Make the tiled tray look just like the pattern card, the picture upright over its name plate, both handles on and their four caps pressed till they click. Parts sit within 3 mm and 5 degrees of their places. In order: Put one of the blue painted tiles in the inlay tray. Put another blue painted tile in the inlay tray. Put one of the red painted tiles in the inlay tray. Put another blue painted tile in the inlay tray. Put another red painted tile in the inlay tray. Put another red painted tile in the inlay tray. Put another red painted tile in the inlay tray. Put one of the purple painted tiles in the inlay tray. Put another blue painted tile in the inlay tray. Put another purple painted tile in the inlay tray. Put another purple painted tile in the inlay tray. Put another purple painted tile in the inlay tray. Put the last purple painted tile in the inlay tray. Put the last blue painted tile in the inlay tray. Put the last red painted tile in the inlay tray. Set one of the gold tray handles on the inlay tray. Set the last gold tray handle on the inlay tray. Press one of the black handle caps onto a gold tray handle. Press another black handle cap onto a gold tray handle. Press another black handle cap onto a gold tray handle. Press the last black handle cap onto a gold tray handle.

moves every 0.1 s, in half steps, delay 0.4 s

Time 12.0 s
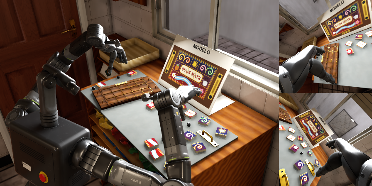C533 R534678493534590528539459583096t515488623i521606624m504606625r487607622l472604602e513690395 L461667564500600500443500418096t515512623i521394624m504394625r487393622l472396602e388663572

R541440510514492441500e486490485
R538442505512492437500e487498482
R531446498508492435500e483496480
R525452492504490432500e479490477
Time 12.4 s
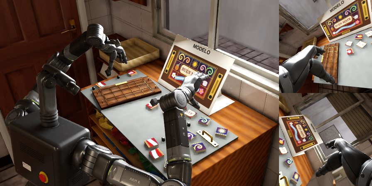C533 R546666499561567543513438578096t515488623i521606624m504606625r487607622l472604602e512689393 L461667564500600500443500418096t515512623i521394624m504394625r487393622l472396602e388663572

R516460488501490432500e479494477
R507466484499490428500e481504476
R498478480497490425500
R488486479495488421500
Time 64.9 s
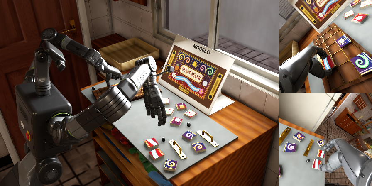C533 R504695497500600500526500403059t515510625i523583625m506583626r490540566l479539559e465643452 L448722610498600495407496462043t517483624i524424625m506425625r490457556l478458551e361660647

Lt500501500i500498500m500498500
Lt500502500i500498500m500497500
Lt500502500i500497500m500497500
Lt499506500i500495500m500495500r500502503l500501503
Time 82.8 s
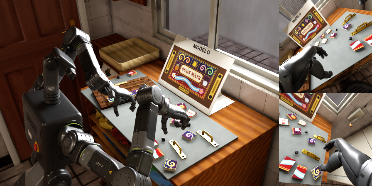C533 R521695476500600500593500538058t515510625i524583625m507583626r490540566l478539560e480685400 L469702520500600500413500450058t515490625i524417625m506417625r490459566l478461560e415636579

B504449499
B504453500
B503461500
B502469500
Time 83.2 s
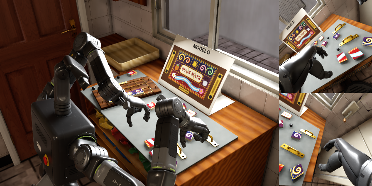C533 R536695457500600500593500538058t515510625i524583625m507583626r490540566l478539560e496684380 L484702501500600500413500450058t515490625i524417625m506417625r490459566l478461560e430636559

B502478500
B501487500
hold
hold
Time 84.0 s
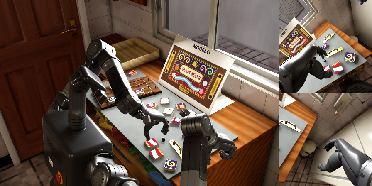C533 R552695436500600500593500538058t515510625i524583625m507583626r490540566l478539560e512684360 L501702480500600500413500450058t515490625i524417625m506417625r490459566l478461560e446636539

hold
hold
L496520500t500502500i500498500m500497500
L497544499e529526501
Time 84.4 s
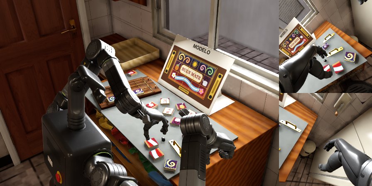C533 R552695436500600500593500538058t515510625i524583625m507583626r490540566l478539560e512684360 L500702480500600500413500450058t515490625i524417625m506417625r490459566l478461560e446636539

L496572498t500502500e549550508
L496584498e561570513
R498498501 L496574498500502500500e556572511
L496552498e543562509
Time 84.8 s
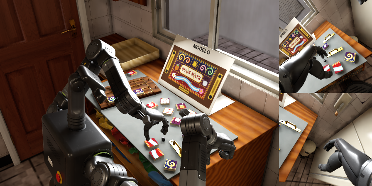C533 R552695436500600500593500538058t515510625i524583625m507583626r490540566l478539560e512684360 L500704480500600500413500450059t515490625i524416625m506416625r490459566l478461560e447636539

L497524499e523534503
hold
hold
hold
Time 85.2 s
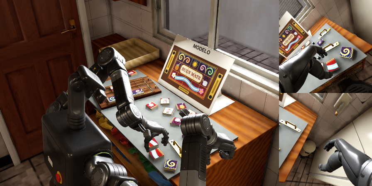C533 R552695436500600500593500538058t515510625i524583625m507583626r490540566l478539560e512684360 L500719479500600500413500451063t515492625i524415625m506414625r490459566l478461560e458649541

hold
L497514499t500495500i500506500m500505500
L496528498t500489500i500511500m500511500e518526499
L496524498500502500500t500497500i500502500m500501500r500500499e517528501
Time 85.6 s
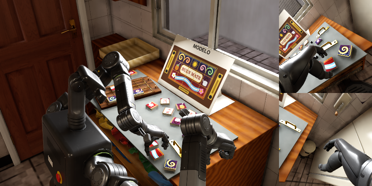C533 R552695436500600500593500538058t515510625i524583625m507583626r490540566l478539560e512684360 L500723479500600500413500451063t515492625i524415625m506414625r490459566l478461560e460653542

Lt500492499i499503500m500503500r500500498l501499498
Lt500498500i500504500m500503500r500501500l501500500
Lt500496500i500505500r500500501
Lt500501500i500499500m500505500r500500501
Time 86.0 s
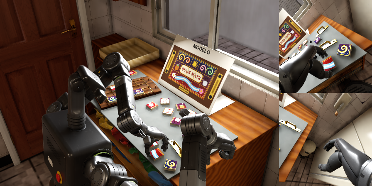C533 R552695436500600500593500538058t515510625i524583625m507583626r490540566l478539560e512684360 L500725479500600500413500451057t515490625i524418625m506417625r490459566l478461560e462655542

Lt501494500i499501500m500500499
Lt501489498i499503499m500502499r500500497l500500498
L498494501t501485498i500507499m500504499
L496478505500498500500t501488498r500500497l501500497
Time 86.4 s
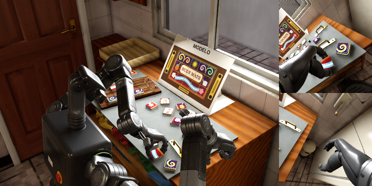C533 R552695436500600500593500538058t515510625i524583625m507583626r490540566l478539560e512684360 L500727479500600500412500452046t515484625i524424626m506423625r490460566l479461559e463657542

L494458510499496498500t500488498i500508499m500507499r500500497l501499497
L489442532499490498500i499508499r500500497
L480438556499484498500r500500497l500500498
L471448585501474497500t501487498r500500497l500500498
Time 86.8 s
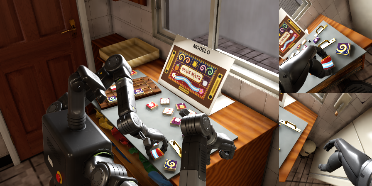C533 R552695436500600500593500538058t515510625i524583625m507583626r490540566l478539560e512684360 L500727479500600500412500452044t515481624i524423625m506422625r490460564l479461558e463657542

L465468605500468496500e442482567
L461484619500464496500r500499497l500499498e436492573
L460494624500462496500e433500575
L460498624501460497500e429504573
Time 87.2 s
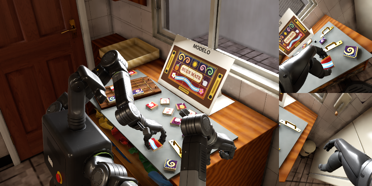C533 R552695436500600500593500538058t515510625i524583625m507583626r490540566l478539560e512684360 L498717485501600500416500446044t515482624i524424625m506423625r490460561l479460555e457653548

L459498627502460496500r499499499l500499499e422504568
L458498630502460496500e414506563
L459498627502460496500e414510556
L459498627502460496500r500499499l500499499e406500545
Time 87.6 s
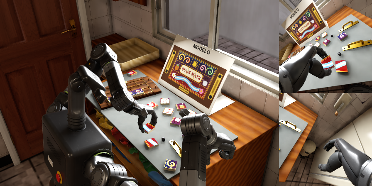C533 R552695436500600500593500538058t515510625i524583625m507583626r490540566l478539560e512684360 L491713508504600499431503427044t515482624i524424625m506423625r490459557l479460552e444651563

L458498625502460496500e405500536
L458496625504460495500e411514534
L459498627504460495500e419532536
L460500629504460495500e425536531
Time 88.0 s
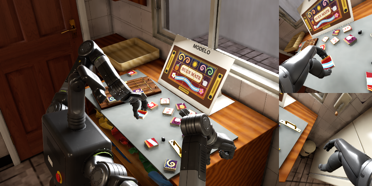C533 R552695436500600500593500538058t515510625i524583625m507583626r490540566l478539560e512684360 L483713534507600502455505411044t515482624i524424625m506423625r490458557l478459552e426653577

L462498627504460495500e431534525
L460498629505458497500e435532520
L459498627505460497500
L462500623505460497500
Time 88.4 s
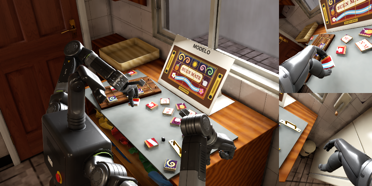C533 R552695436500600500593500538058t515510625i524583625m507583626r490540566l478539560e512685360 L476713557509599505478507403044t515482624i524424625m506423625r490458556l478458551e407656584

L464500619505462497500
L467506608506466499500e475520505
L470512595506470499500
L480518568504478500500
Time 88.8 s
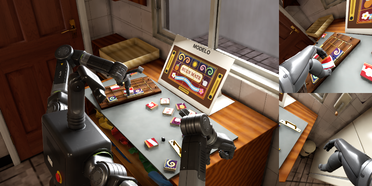C533 R552695436500600500593500538058t515510625i524583625m507583626r490540566l478539560e512685360 L468713586510599510510509401044t515482624i524424625m506423625r490458556l478458551e394663589

L489522539503488501500
L496514516502494499500
L498504504502498499500
hold
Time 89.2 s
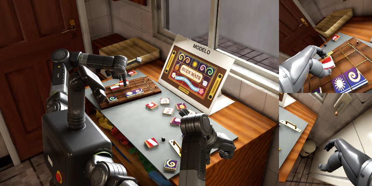C533 R552695436500600500593500538058t515510625i524583625m507583626r490540566l478539560e512685360 L461714609508599514534511407044t515482624i524424625m506423625r490458556l478458551e387669591

hold
hold
hold
L501496497
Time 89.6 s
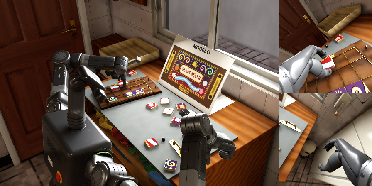C533 R552695436500600500593500538058t515510625i524583625m507583626r490540566l478539560e512685360 L459718614507599516540512409044t515482624i524424625m506423625r490458556l478458551e387671591

hold
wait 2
L497506499
L499512498
L499514498
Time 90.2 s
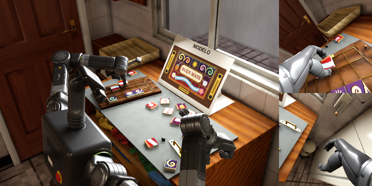C533 R552695436500600500593500538058t515510625i524583625m507583626r490540566l478539560e512685360 L459718614507598516539512409044t515482624i524424625m506423625r490458556l478458551e388670591

L499512498
L498508497t502487497r500499500
hold
L497498495
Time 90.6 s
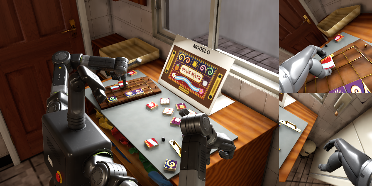C533 R552695436500600500593500538058t515510625i524583625m507583626r490540566l478539560e512685360 L460720614507598516540512409044t515482624i524424625m506423625r490458556l478458551e388671591

L497498495498498501500
L500500500489500504500
L502502503480502510500
L502500503484502507500
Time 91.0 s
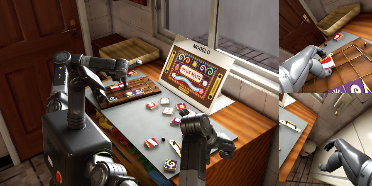C533 R552695436500600500593500538058t515510625i524583625m507583626r490540566l478539560e512685360 L460721614507598516539512409044t515482624i524424625m506423625r490457556l478458551e388672592

hold
hold
hold
L497498499t501494499i500504499m500503499
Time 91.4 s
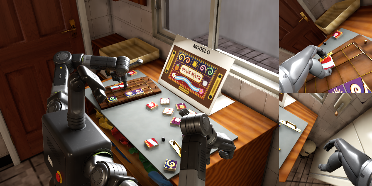C533 R552695436500600500593500538058t515510625i524583625m507583626r490540566l478539560e512685360 L460722613504600509539507408043t515481624i524423625m506423625r490457556l478458551e389671592

L497500499t500501500i500501500m500501500
Li500499500m500499500
Lt500501500i500498500m500498500
Lt500502500i500498500m500498500
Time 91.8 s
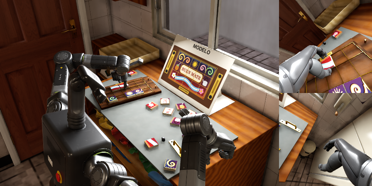C533 R552695436500600500593500538058t515510625i524583625m507583626r490540566l478539560e512685360 L460722614502600506539504408043t515481624i524423625m506423625r490457556l478458551e390671592

Lt500503500i500497500m500497500
Lt500506500i500495500m500495500r500502503l500502503
Li500496500m500496500r500503504l500501503
Lm500498500r500502506l500501503
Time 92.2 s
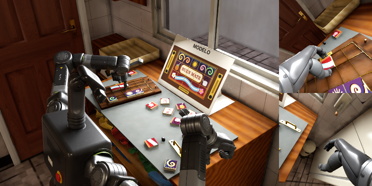C533 R552695436500600500593500538058t515510625i524583625m507583626r490540566l478539560e512685360 L460722614502600506539504408048t515483624i524421625m507421625r490457556l478458551e389672592

Ll501502504
hold
L497496499r500500502l501501503
L497494499r500500502
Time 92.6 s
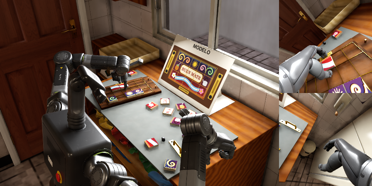C533 R552695436500600500593500538058t515510625i524583625m507583626r490540566l478539560e512685360 L460722614502600506539504408057t515489624i524417625m507416625r490459559l478459553e389672592

L499490498r500500502l500500502
Lr500500502
Lr500500502l500500502
L497496499
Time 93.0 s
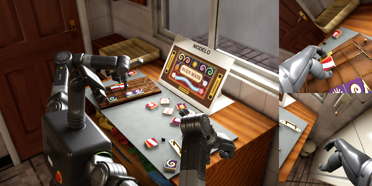C533 R552695436500600500593500538058t515510625i524583625m507583626r490540566l478539560e512685360 L460722614502600506539504408058t515489624i524417625m507416625r490460563l479461557e389671592

hold
hold
L500488512498498501500t500502501i500498500m500498500e505488497
L505476527498496501500t500503501
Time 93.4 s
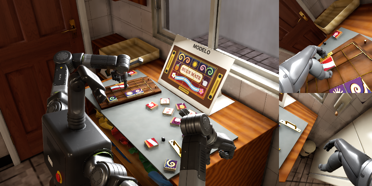C533 R552695436500600500593500538058t515510625i524583625m507583626r490540566l478539560e512685360 L460721613502600506539504408058t515490624i524417625m507416625r490460566l478461559e389671592

L513472553498492501500
L520480577498490501500t500501500
L525488597497486502500
L525494608497484502500
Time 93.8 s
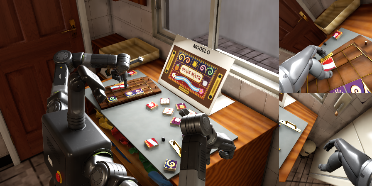C533 R552695436500600500593500538058t515510625i524583625m507583626r490540566l478539560e512685360 L460720614502600505539504408059t515490624i524416625m507416625r490460566l478461560e390671591

L525500608497484499500e572504496
L525506604497486499500e578506491
L522514592498488501500
L518520578500490500500
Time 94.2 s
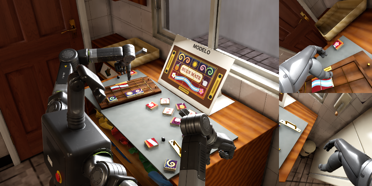C533 R552695436500600500593500538058t515510625i524583625m507583626r490540566l478539560e511684360 L464716631500600503547502412063t515492625i524415625m507415625r490460566l478461560e397669591

L512526551502492499500
L505528527502496499500
L501518509
L499506503
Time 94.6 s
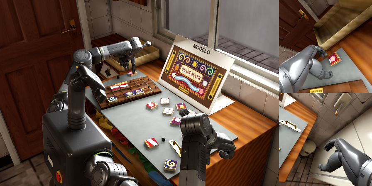C533 R552695436500600500593500538058t515510625i524583625m507583626r490540566l478539560e512685360 L469718651499600499555500417063t515492625i524415625m507415625r490460566l478461560e413670590

hold
hold
hold
L499512498t500495500i500506500m500506500
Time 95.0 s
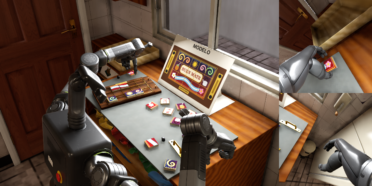C533 R552695436500600500593500538058t515510625i524583625m507583626r490540566l478539560e512685360 L471723657500600499557500418063t515492625i524415625m507415625r490460566l478461560e421675589

L501524497500502500500t500490500i500511500m500511500
L499522498t500489500i500507500
Lt500496500i499502500m500502500r500500499l501500499
Lt500493499i499503500m500502499r500500497l501500498
Lt501488498i499506499m499505498l501500497
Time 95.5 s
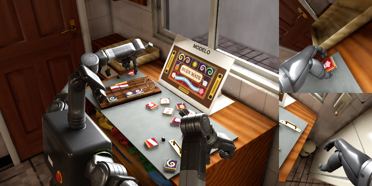C533 R552695436500600500593500538058t515510625i524583625m507583626r490540566l478539560e512685360 L471724657500600500557500418061t515492625i524416625m507416625r490460566l478461560e421675589

Lr500500497
Lt501488498i500508499m500508498r500500497l501500497
Lt500488498r500500497
L499494498m500507499r500500497l500500498
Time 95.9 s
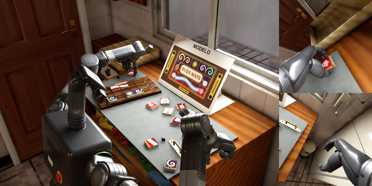C533 R552695436500600500593500538058t515510625i524583625m507583626r490540566l478539560e512685360 L471727657499600500557500418046t515484625i523423625m507423625r490460565l479461559e421677590

L498476497500502500500r500500497l500500498
L497456495502508499500
L489438486501526497500t501487498r500499497l500499498
L481432476498544497500e415462506
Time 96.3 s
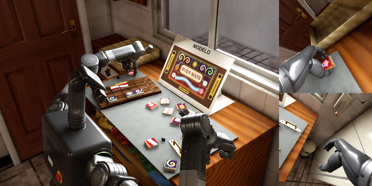C533 R552695436500600500593500538058t515510625i524583625m507583626r490540566l478539560e512685360 L471727657500600500557500418044t515483624i524424625m507424625r490460561l480461555e421677590

L473448467498560497500e395474511
L470470462498570497500r499499499l500499499e382494510
L470490457496578498500e384516509
L470494457495580496500e387526502
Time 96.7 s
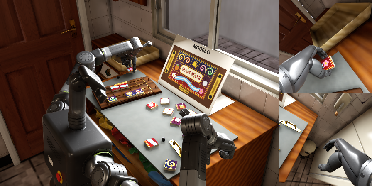C533 R552695436500600500593500538058t515510625i524583625m507583626r490540566l478539560e512685360 L470718655500600500546500411044t515483624i524425625m506424625r490459558l479460553e416673590

L469498456495582496500r500498499l500499499
L469498456495582496500
L469498456496580498500
L470496457495580499500
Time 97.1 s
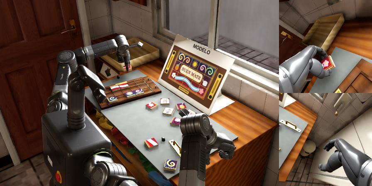C533 R552695436500600500593500538058t515510625i524583625m507583626r490540566l478539560e512685360 L465713647502600498498498400044t515483624i524425625m506424625r490458557l478459552e393671592

L471498455495582499500
L472498456493582500500
L472498456494582501500
L472496456494582501500
